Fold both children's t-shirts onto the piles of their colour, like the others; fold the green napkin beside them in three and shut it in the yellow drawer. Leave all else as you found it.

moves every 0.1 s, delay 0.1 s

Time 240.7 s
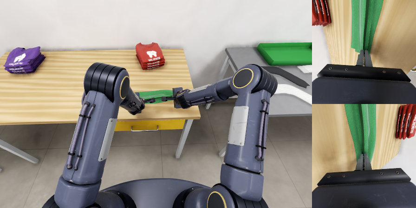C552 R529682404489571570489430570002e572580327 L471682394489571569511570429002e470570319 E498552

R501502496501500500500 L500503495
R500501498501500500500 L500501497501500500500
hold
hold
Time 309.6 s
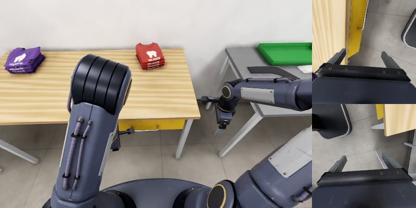C552 R571659342500600499514501599110e590548286 L448677338495590543516543411110e468549299 E498552

L462479498489493499500
L465481499490493499500
L469483499491494499500
L477486498494495499500
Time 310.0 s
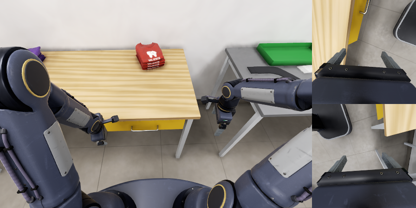C552 R571658342500600499514501599110e590548286 L434669338493596529525530408110e438541289 E498552

L484490498496497499500
L492495498
L497498499499499500500
hold
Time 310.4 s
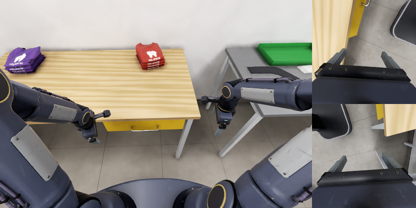C552 R571658342500600499514501599110e590548286 L429666338493597525528526408110e432540285 E498552

hold
hold
L500500499
L501501499
hold
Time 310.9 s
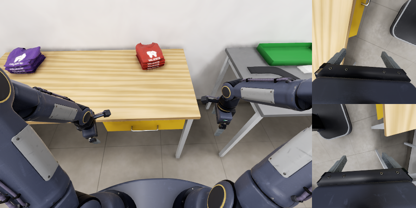C552 R571658342501600499514501599110e590548286 L429666338493597525528526408110e432541286 E498552

hold
hold
hold
hold
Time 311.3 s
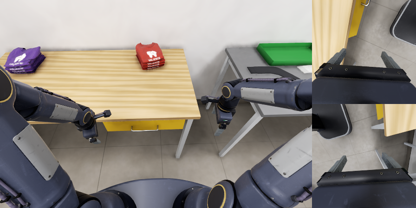C552 R571658342500600499514501599110e590548286 L429666338493597525528526408110e432541286 E498552

hold
hold
hold
hold
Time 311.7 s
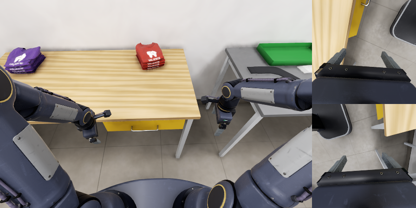C552 R571658342500600499514501599110e590548286 L429666338493597525528526408110e432541286 E498552

done
